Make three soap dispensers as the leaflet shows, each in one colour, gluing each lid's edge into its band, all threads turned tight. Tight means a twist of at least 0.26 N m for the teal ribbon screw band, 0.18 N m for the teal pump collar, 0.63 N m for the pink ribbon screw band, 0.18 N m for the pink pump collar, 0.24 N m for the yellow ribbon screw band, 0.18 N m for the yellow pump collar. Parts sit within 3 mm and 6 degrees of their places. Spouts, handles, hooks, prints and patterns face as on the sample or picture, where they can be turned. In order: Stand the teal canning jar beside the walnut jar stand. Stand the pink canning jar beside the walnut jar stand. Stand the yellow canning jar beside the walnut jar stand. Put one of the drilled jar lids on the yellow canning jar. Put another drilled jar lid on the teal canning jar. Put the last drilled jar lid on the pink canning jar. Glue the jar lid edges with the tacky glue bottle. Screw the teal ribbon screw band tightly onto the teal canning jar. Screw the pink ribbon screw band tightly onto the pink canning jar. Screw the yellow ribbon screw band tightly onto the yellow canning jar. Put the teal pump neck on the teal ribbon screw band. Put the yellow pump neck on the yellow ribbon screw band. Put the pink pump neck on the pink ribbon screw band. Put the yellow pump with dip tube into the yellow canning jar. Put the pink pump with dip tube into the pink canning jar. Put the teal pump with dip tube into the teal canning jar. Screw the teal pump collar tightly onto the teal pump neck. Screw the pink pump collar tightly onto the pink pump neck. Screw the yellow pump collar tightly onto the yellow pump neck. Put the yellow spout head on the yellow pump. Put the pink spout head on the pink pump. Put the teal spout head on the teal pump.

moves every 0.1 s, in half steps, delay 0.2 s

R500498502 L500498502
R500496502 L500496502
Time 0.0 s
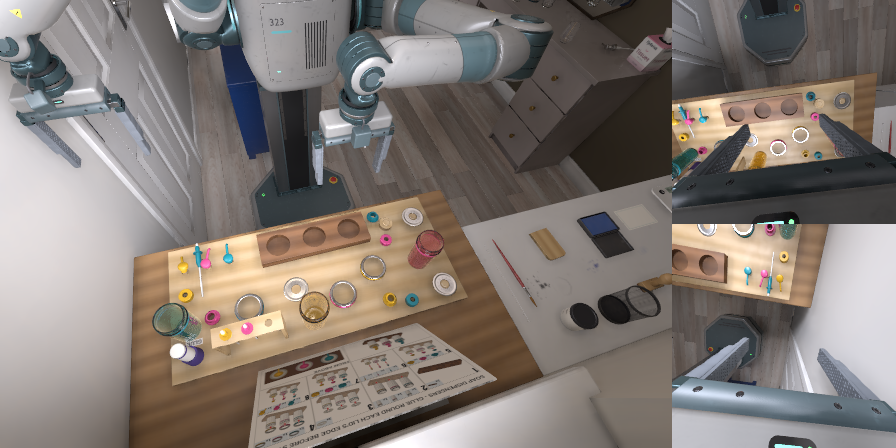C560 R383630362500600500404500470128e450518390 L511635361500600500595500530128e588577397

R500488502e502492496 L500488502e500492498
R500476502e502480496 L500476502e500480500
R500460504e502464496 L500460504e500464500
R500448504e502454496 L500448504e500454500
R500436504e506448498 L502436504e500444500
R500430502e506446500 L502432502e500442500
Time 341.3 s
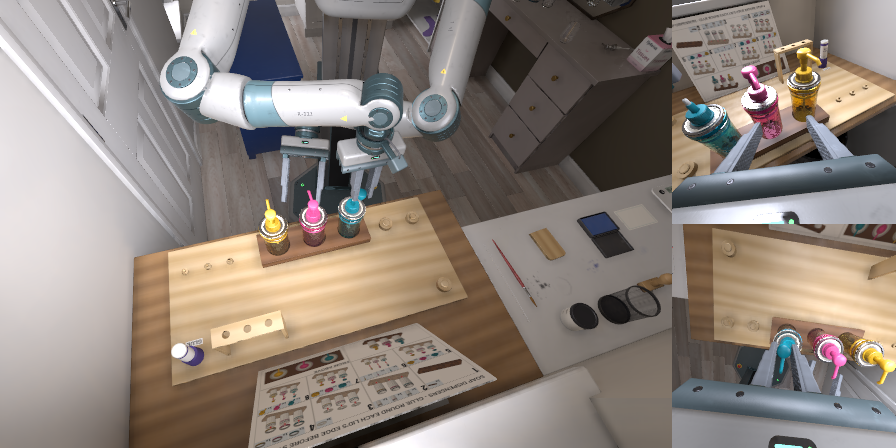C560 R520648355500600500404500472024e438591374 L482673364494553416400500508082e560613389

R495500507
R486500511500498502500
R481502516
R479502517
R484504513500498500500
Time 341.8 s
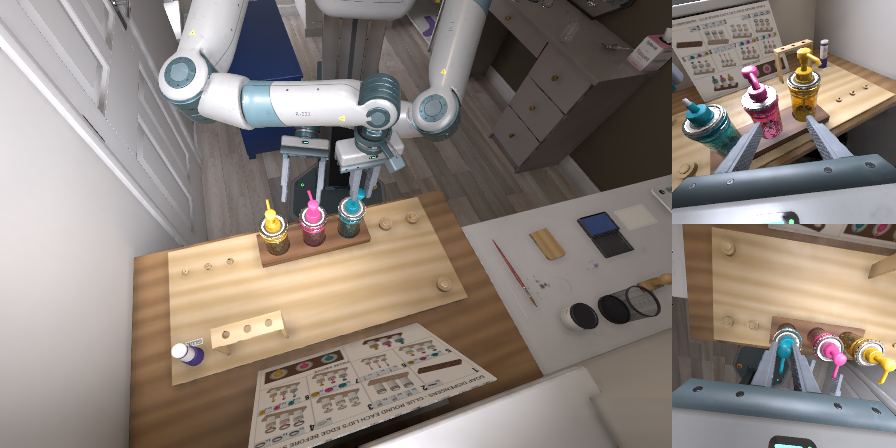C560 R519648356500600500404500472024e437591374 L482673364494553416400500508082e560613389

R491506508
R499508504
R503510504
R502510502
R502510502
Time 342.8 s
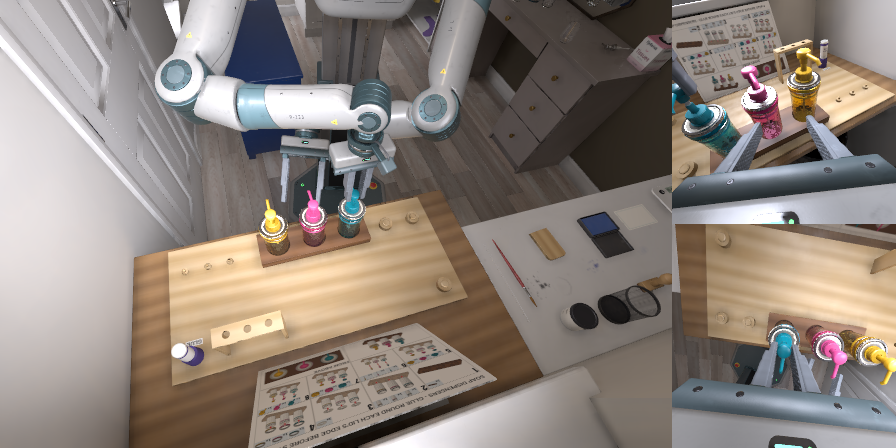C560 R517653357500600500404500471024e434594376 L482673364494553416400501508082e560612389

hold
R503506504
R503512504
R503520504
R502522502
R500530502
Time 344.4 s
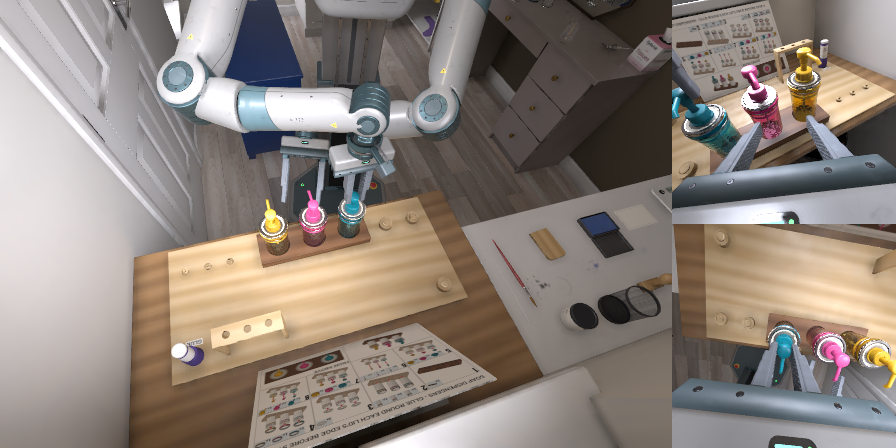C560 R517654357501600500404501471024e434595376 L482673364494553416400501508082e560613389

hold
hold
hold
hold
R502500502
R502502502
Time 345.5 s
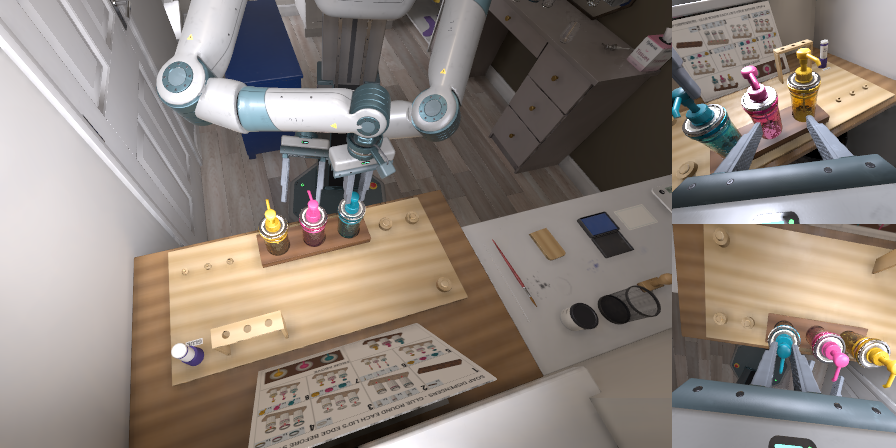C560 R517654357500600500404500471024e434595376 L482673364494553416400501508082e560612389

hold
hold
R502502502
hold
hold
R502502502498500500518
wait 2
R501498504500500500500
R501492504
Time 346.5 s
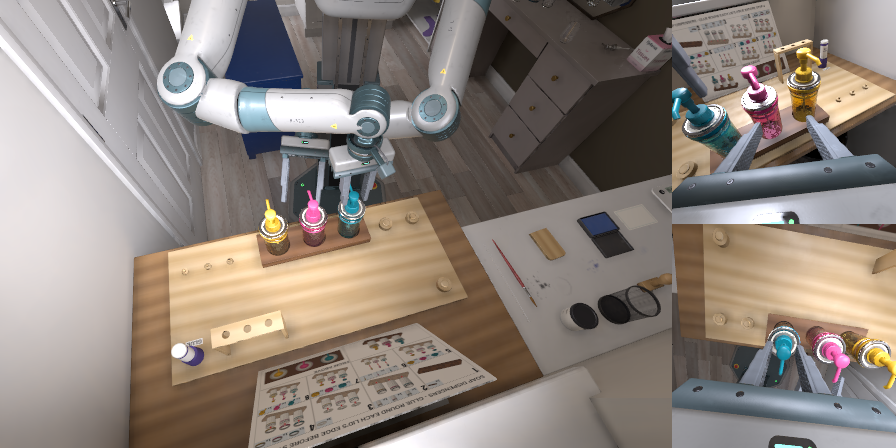C560 R517655357500600500404500471042e435595376 L482673364494553416400501508082e560613389

R501480504
R502460502
R502438502e503464483
R502430502e502454479
R503436504e500450480
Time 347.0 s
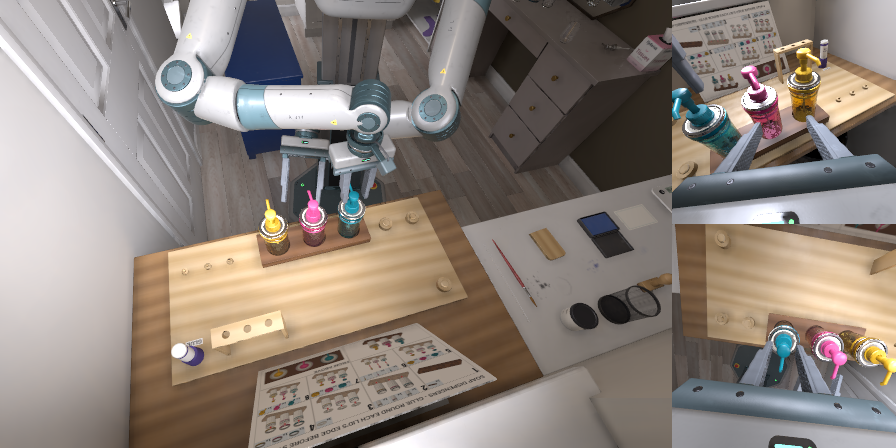C560 R517651357500600500404500471042e434594376 L482673364494553416400501508082e560612389

R501454504e499460484
hold
hold
hold
hold
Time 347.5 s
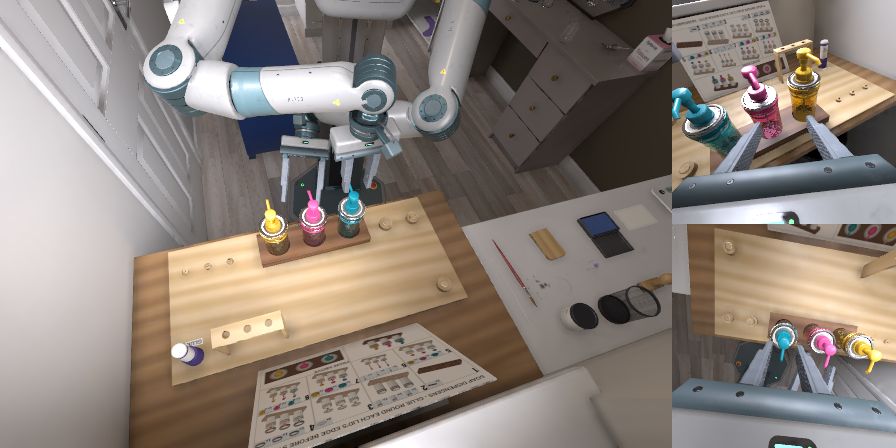C560 R517642357500600500404500471042e434586373 L482673364494553416400501508082e560613389

R503484504 L502492512
R503468504e500468490 L503484524
R503456504e499448484 L505470546
R502454502e497446484 L507460562
R502466502 L507462562
L506468550
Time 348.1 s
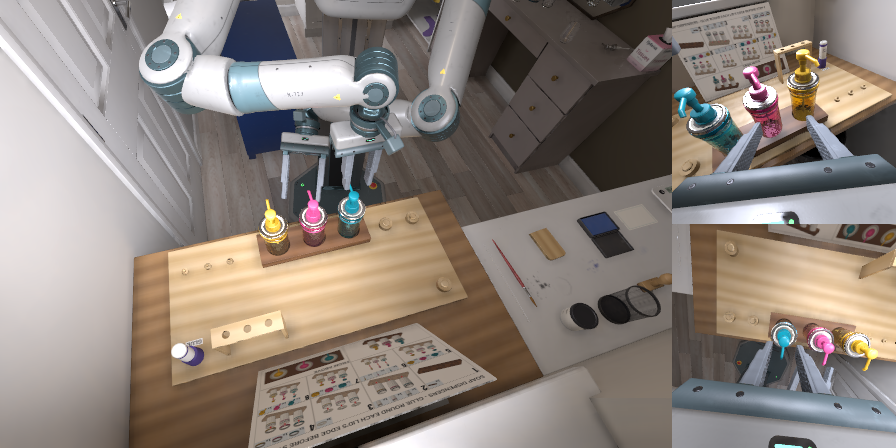C560 R517638357500600500404500471042e434582371 L482671367494553416400500508082e560613389

L504480530
hold
L501496506
hold
R501498504
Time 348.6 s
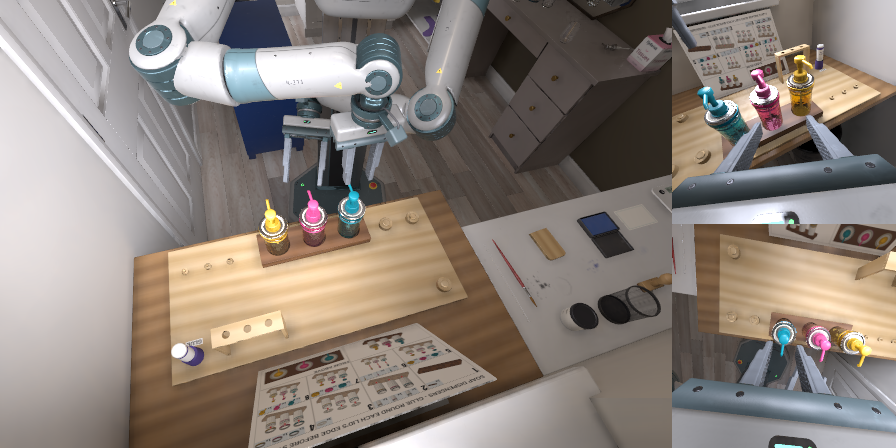C560 R517634357500600500404500471042e434577370 L483666376494553416400500508082e558613390

hold
hold
hold
hold
hold
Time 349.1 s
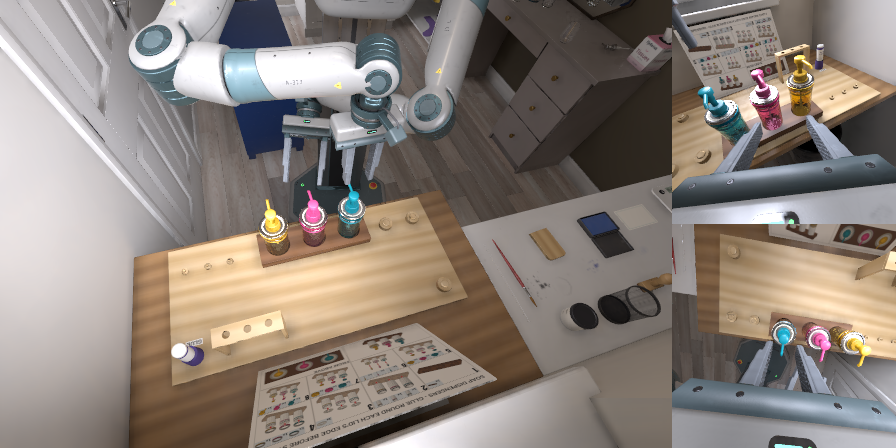C560 R516634357500600500404500471042e434577370 L483666376494553416400501508082e558613390

hold
hold
hold
hold
hold
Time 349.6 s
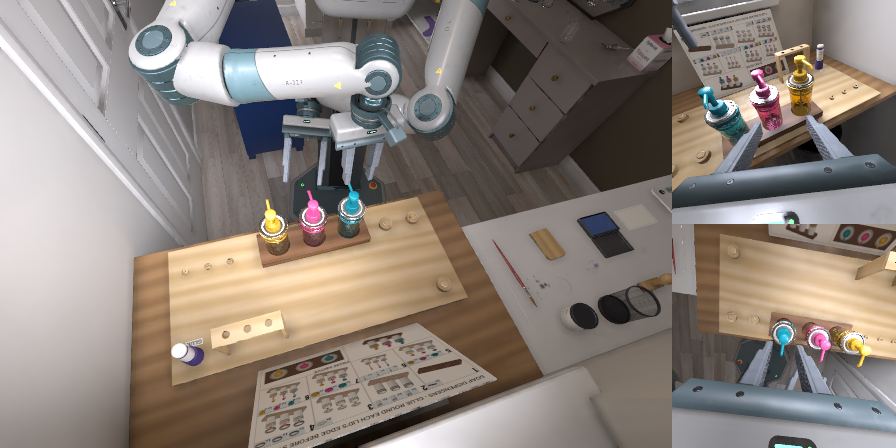C560 R516634357500600500404500471042e434577370 L483666376494553416400501508082e558613390

done
